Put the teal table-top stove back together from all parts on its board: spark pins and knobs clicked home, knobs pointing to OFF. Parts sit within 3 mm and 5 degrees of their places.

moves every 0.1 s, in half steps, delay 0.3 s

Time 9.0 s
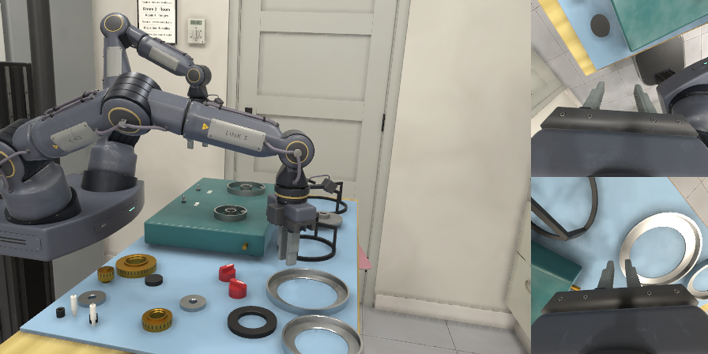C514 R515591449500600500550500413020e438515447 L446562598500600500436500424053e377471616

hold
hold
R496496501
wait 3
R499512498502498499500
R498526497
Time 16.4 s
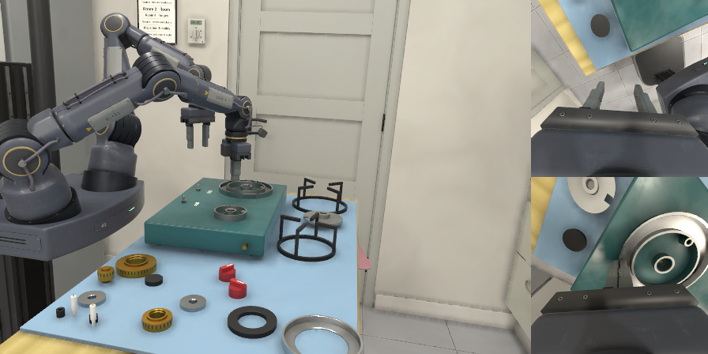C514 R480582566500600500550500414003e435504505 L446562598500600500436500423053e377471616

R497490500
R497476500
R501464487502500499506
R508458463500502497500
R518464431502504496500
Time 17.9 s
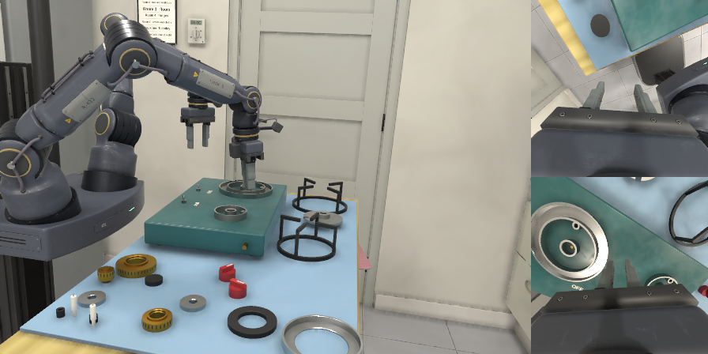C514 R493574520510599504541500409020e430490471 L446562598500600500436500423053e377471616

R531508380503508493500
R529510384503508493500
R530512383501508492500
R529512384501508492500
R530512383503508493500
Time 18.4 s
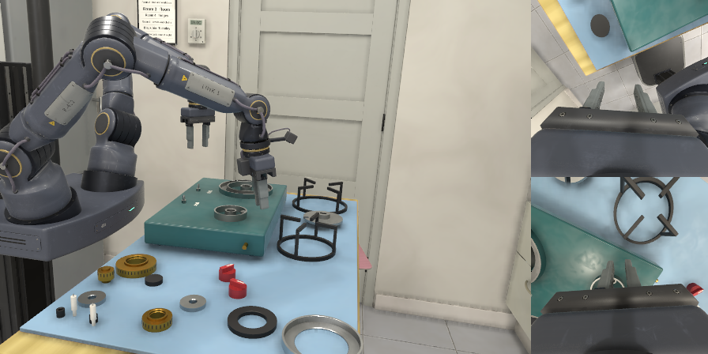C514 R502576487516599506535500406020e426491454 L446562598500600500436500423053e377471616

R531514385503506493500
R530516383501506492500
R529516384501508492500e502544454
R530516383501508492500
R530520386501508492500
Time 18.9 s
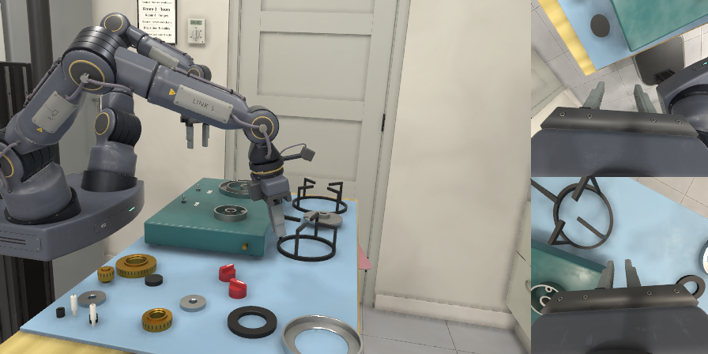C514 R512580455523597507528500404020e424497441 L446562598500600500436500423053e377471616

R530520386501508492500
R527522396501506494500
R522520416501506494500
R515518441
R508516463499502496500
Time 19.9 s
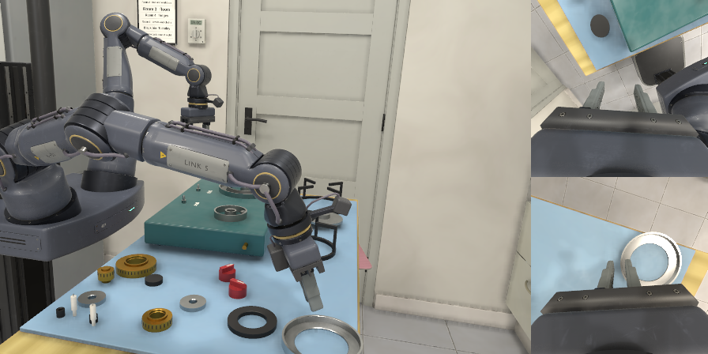C514 R524591408534594506518500402020e431524428 L446562598500600500436500423053e377471616

hold
R497510500
R497524500
R499526498
R499520498
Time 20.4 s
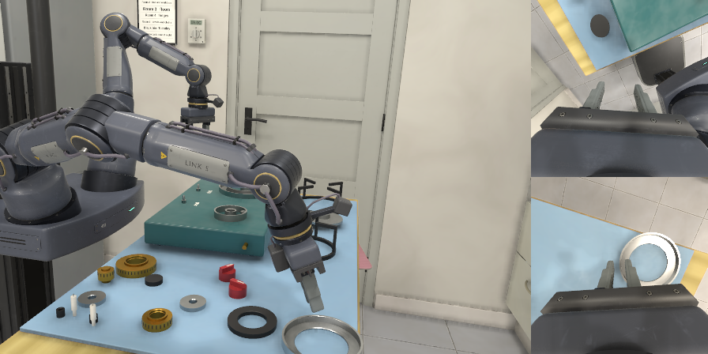C514 R524591408534594506518500402020e431524428 L446562598500600500436500423053e377471616

R497512500
R496508501
R497504500
hold
hold
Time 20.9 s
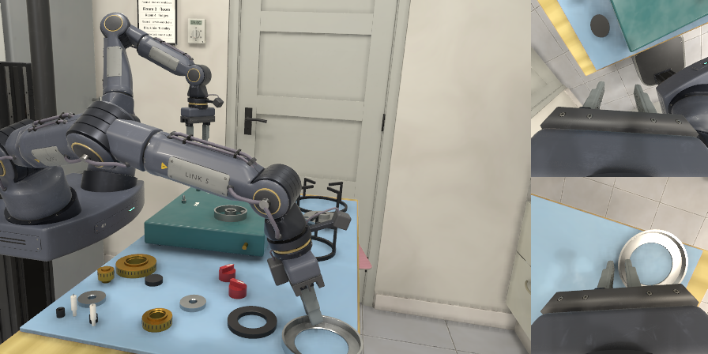C514 R525597407534594506518500402020e431527428 L446562598500600500436500423053e377471616

R498498501500500500480
hold
hold
hold
hold
hold
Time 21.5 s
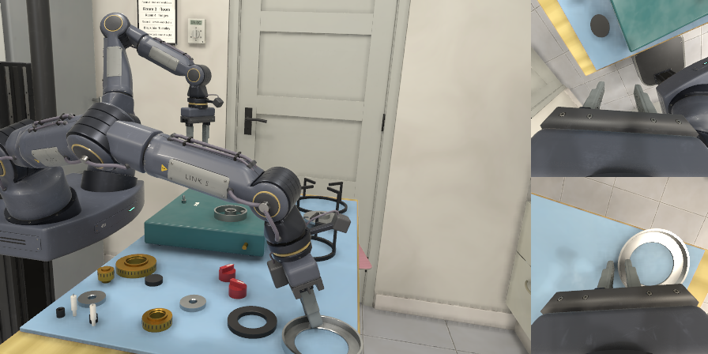C514 R524597407534594506518500402020e432527428 L446562598500600500436500423053e377471616

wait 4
R497496502
hold
R498498501
hold
hold
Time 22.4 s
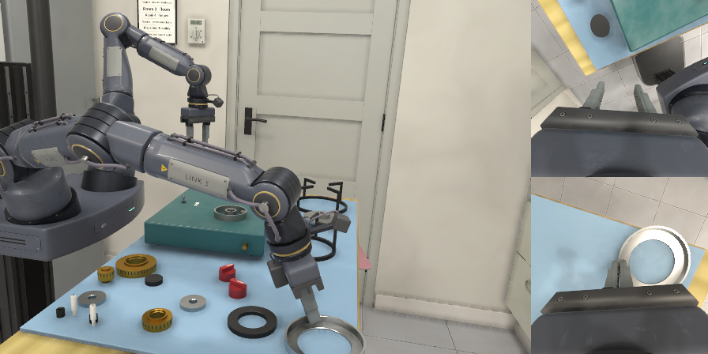C514 R524597407533594506518500402003e431527428 L446562598500600500436500423053e377471616

R495484506
R492472516
R482462540
R468460569
R459458590
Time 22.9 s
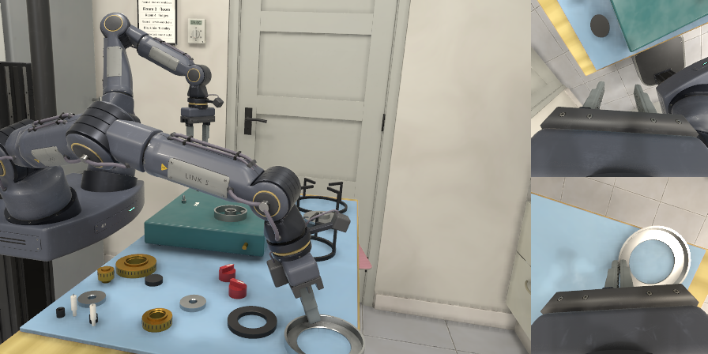C514 R524597408533594506518500402003e431526428 L447562598500600500436500423053e377471616

R454460601e460420513
R452464605
R452466605
R451468608
R450470606
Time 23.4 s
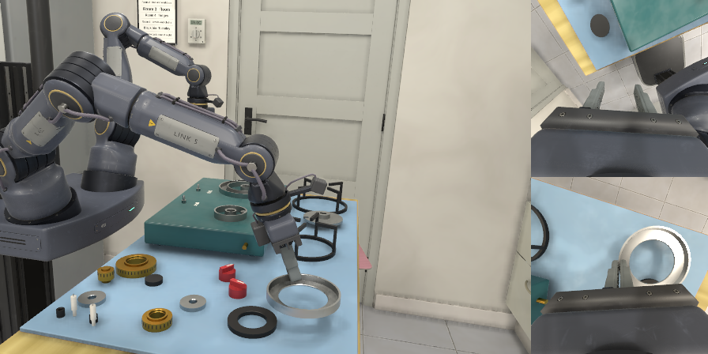C514 R516586427534594506517500401003e422505429 L446562598500600500436500423053e377471616

R451472608
R452474605
R453476604
R450478606
R451480608
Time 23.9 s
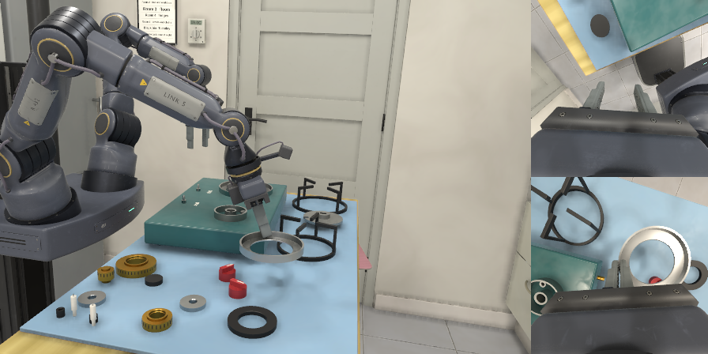C514 R503578457534594506517500402003e414488439 L446562598500600500436500423053e377471616

R451484608502500499500
R452490605
R454494601e500484542
R460504585
R467514565
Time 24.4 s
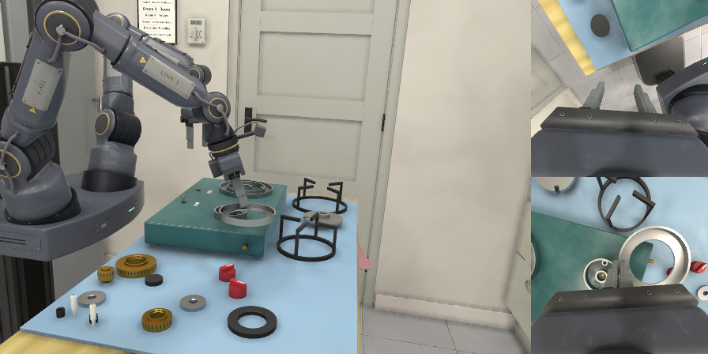C514 R490573486534594506517500401003e409478452 L446562598500600500436500423053e377471616

R480518541
R491518519
hold
hold
hold
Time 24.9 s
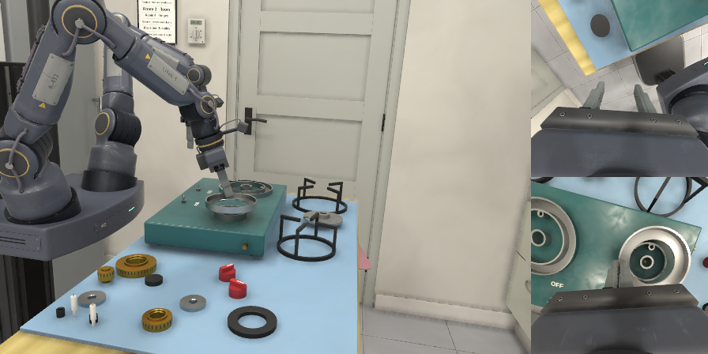C514 R480575507534594506517501401003e410475462 L446562598500600500436500423053e377471616

hold
hold
hold
R499500498
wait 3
R498500497
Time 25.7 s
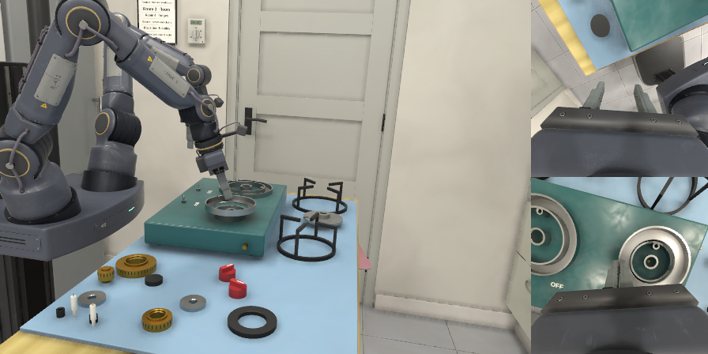C514 R480577508534594507517501402003e411475463 L446562598500600500436500423053e377471616

R496502498
R496504498
R497506500
R497508500
R497508500
R499508498
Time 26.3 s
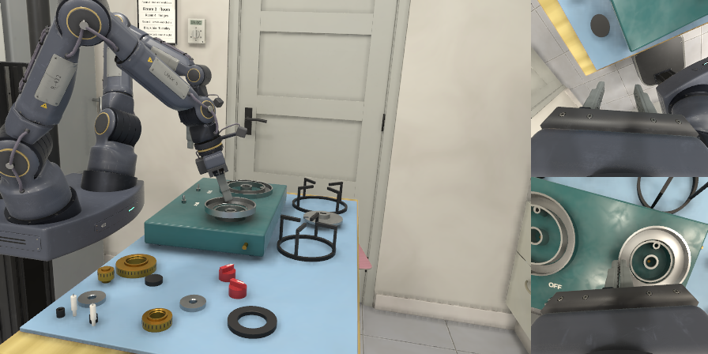C514 R480578507534594507517501402003e411476463 L446562598500600500436500423053e377471616

R499508498
R497508500
R497508500
R497506500
hold
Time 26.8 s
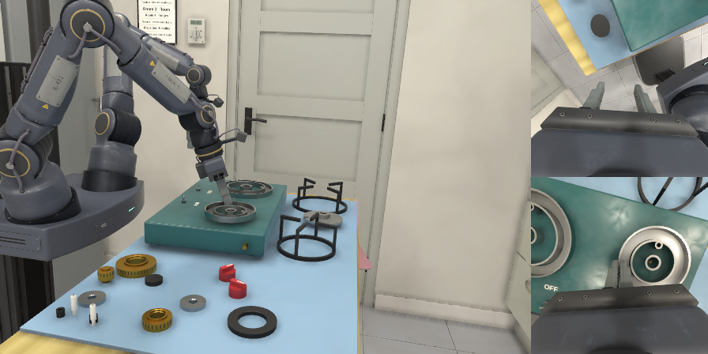C514 R480581507534594507517501402003e413476464 L446562598500600500436500423053e377471616

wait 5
R498500497
hold
hold
R497500500500498497500
R497500500502498499511
hold
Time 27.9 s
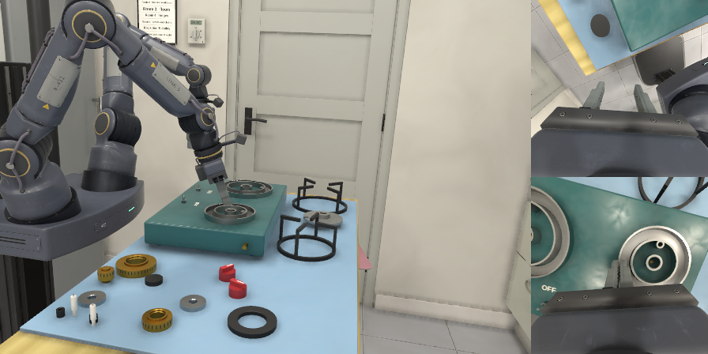C514 R480582507534594507517501402003e414477464 L446562598500600500436500423053e377471616

hold
R499500498499500498500
R499498498
R497484500
R495470496500500500511
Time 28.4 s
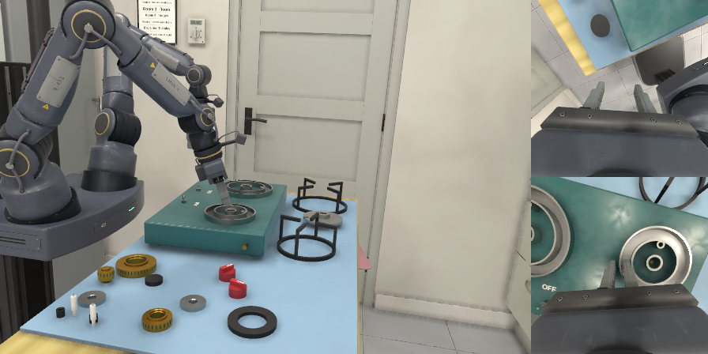C514 R480582507534594508518501402014e414477464 L446562598500600500436500423053e377471616

R484464474500500503500
R473466441498502504500
R456480416500500507500
R444492400500500510500
R440498391498500511500
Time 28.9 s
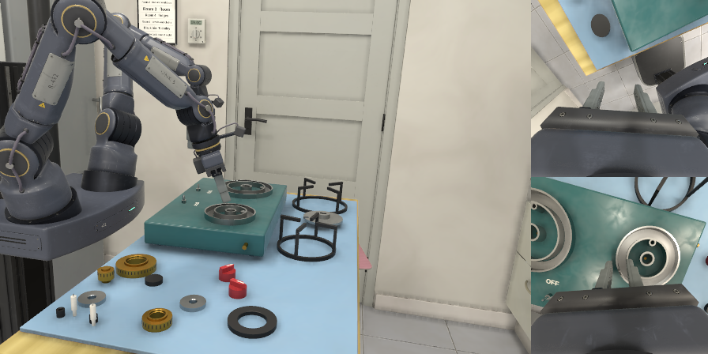C514 R478576503533594507518501402025e410475462 L447562598500600500436500423053e377471616

R439502389498500511500
R439506389498500511500
R439508389495500511500
R439508389496500512500
R439510389496500512500
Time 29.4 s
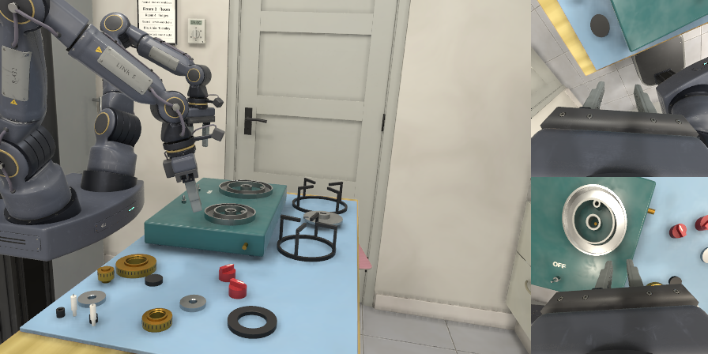C514 R463575475524597506518502402025e393471448 L446562598500600500436500423053e377471616

R439512389498500511500
R438512387496500512500
R439512389495500511500
R439514389495500511500
R439514389498500511500
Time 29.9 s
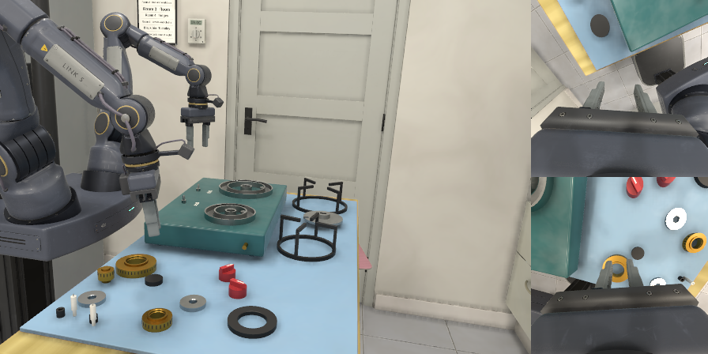C514 R446578444514599504517501402025e379470442 L446562598500600500436500423053e377471616

R442516394498500511500
R451516410497500510500
R458514427496500508500
R471512449
R483510473500500503500
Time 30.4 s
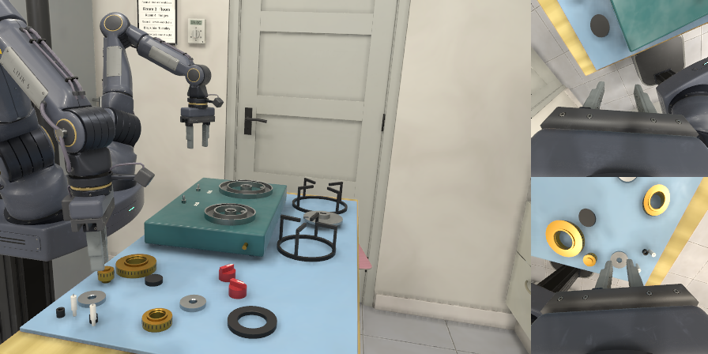C514 R431582415504600502517501401025e375472439 L446561598500600500436500423053e377471616

R492506489
R498502497498500501500
hold
hold
R498498501
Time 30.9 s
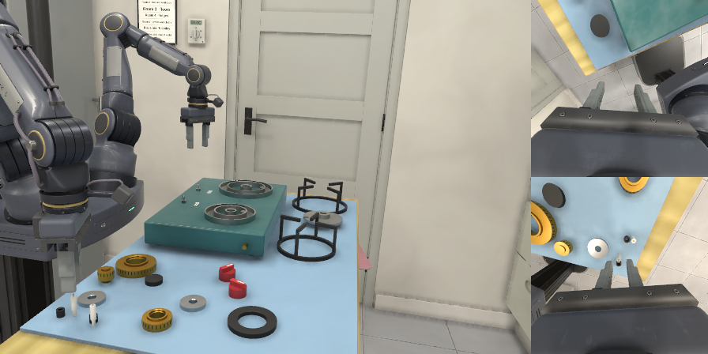C514 R425585405500600501517501401025e376474435 L446561598500600500436500423053e377471616

hold
R500498503
hold
hold
R498498501
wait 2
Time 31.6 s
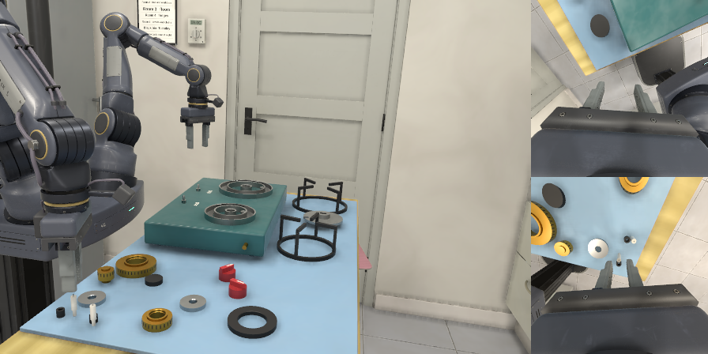C514 R425585405500600500517500402025e376474435 L446561598500600500436500423053e377471616

R498518501
R498536501
R498540501
R498534501e511516480
R498524501
R497514502
R498504501
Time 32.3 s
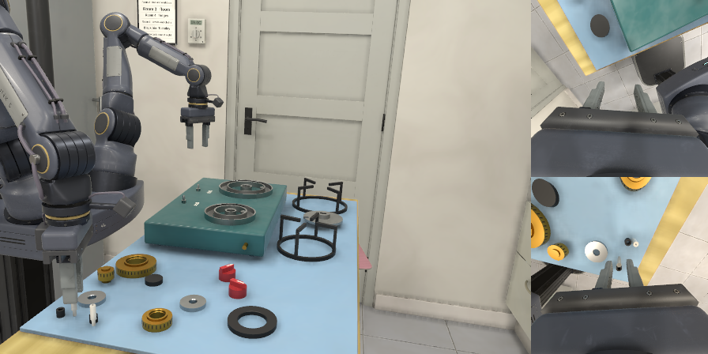C514 R425590405500600500517500401025e379476433 L446561598500600500436500423053e377471616

hold
R500498500500500500475
hold
hold
hold
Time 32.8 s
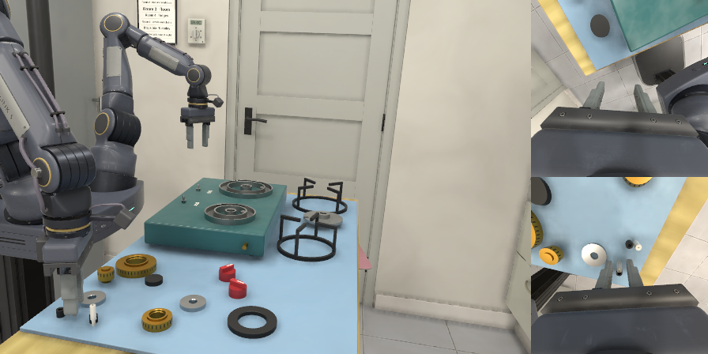C514 R425595405500600500517500402025e380478431 L446561598500600500436500423053e377471616

hold
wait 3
R499484506
R506468515
R523456543
R536454572
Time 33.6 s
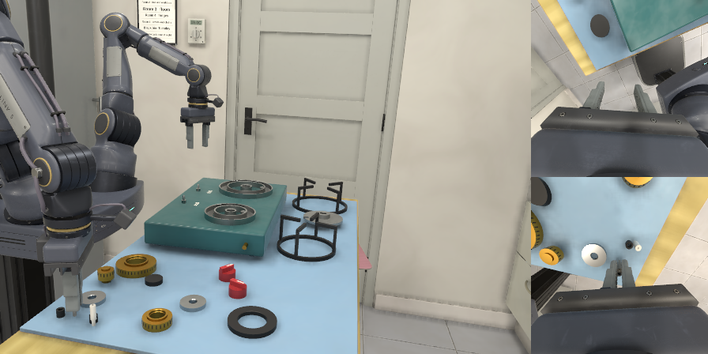C514 R425595405500600500517500401008e380478431 L446561598500600500436500423053e377471616

R546456593 L498500501
R553462602
R557466609
R558470611
R557476609
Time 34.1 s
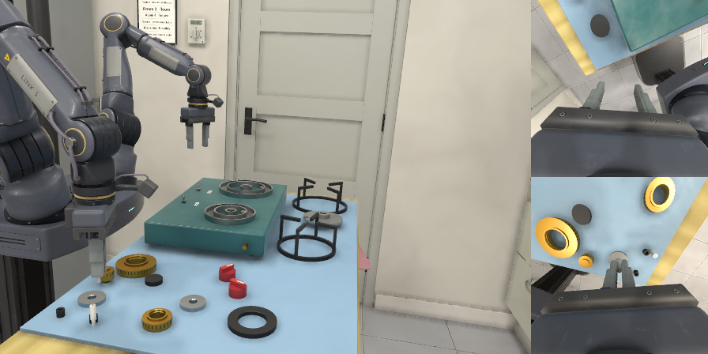C514 R433584419500600500517500401008e378473438 L446562598500600500436500423053e377471616

R560476612
R558478611
R558480611
R558482611
R557482612
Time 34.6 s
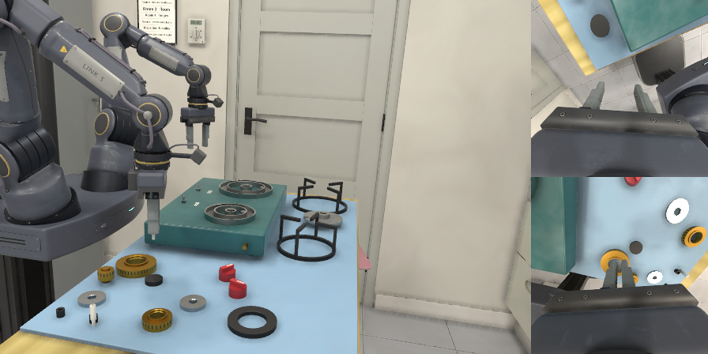C514 R449577450500600500517500401008e386472442 L446562598500600500436500423053e377471616

R557484612
R558486611
R560486612e572526547
R558488611
R557490612
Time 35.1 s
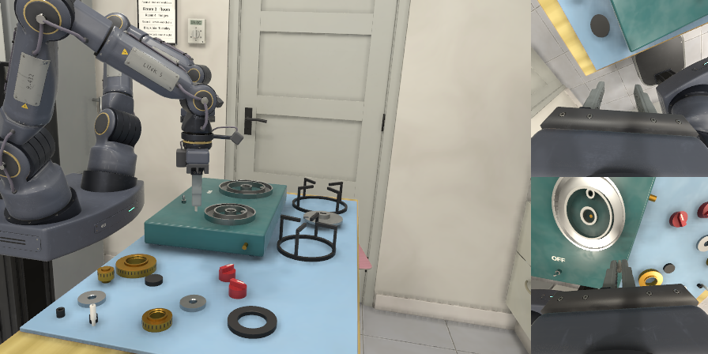C514 R466572481500600500517500401008e404475451 L446562598500600500436500423053e377471616

R557492612
R558494611
R557498609
R557500609
R555504603
